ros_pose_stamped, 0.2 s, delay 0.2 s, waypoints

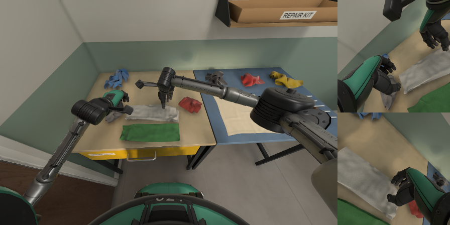R 536 29 846, -16 -1 -99, 98 7 -16, 34, tips 15 23 124, 21 72 125, 4 73 125, -13 73 122, -28 75 109. L 484 209 892, 31 -1 -95, -95 1 -31, 41, tips 15 -19 124, 21 -75 125, 4 -75 125, -13 -76 122, -27 -78 109. Base. Head 0 46. Camera 128 0 1300, 61 0 -79, 0 -100 0
right_pose: {position: {x: 0.5363, y: 0.0291, z: 0.8460}, orientation: {x: -0.680, y: -0.729, z: 0.059, w: 0.056}}
right_gripper: {position: 0.0344}
right_thumb: {thumb_x: 0.0150, thumb_y: 0.0230, thumb_z: 0.1244}
right_index: {index_x: 0.0213, index_y: 0.0720, index_z: 0.1253}
right_middle: {middle_x: 0.0038, middle_y: 0.0726, middle_z: 0.1252}
right_ring: {ring_x: -0.0129, ring_y: 0.0730, ring_z: 0.1218}
right_little: {little_x: -0.0276, little_y: 0.0749, little_z: 0.1094}
left_pose: {position: {x: 0.4836, y: 0.2088, z: 0.8918}, orientation: {x: -0.694, y: 0.703, z: -0.114, w: 0.108}}
left_gripper: {position: 0.0415}
left_thumb: {thumb_x: 0.0150, thumb_y: -0.0188, thumb_z: 0.1242}
left_index: {index_x: 0.0212, index_y: -0.0752, index_z: 0.1253}
left_middle: {middle_x: 0.0041, middle_y: -0.0754, middle_z: 0.1252}
left_ring: {ring_x: -0.0128, ring_y: -0.0758, ring_z: 0.1219}
left_little: {little_x: -0.0274, little_y: -0.0777, little_z: 0.1093}
base: {forward: 0.0000, left: 0.0000, turn_left: 0.000}
head: {pan: 0.000, tilt: 0.803}

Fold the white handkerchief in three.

right_pose: {position: {x: 0.5463, y: 0.0371, z: 0.8380}, orientation: {x: -0.680, y: -0.723, z: 0.085, w: 0.085}}
right_gripper: {position: 0.0349}
right_thumb: {thumb_x: 0.0151, thumb_y: 0.0219, thumb_z: 0.1241}
right_middle: {middle_x: 0.0036, middle_y: 0.0729, middle_z: 0.1252}
right_ring: {ring_x: -0.0130, ring_y: 0.0735, ring_z: 0.1218}
right_little: {little_x: -0.0275, little_y: 0.0754, little_z: 0.1095}
left_pose: {position: {x: 0.4840, y: 0.2096, z: 0.8917}, orientation: {x: -0.693, y: 0.704, z: -0.113, w: 0.107}}
left_gripper: {position: 0.0419}
left_thumb: {thumb_x: 0.0154, thumb_y: -0.0191, thumb_z: 0.1243}
left_index: {index_x: 0.0212, index_y: -0.0755, index_z: 0.1253}
left_middle: {middle_x: 0.0042, middle_y: -0.0755, middle_z: 0.1252}
left_ring: {ring_x: -0.0128, ring_y: -0.0762, ring_z: 0.1219}
left_little: {little_x: -0.0275, little_y: -0.0779, little_z: 0.1093}
base: {forward: -0.0001, left: 0.0000, turn_left: 0.000}
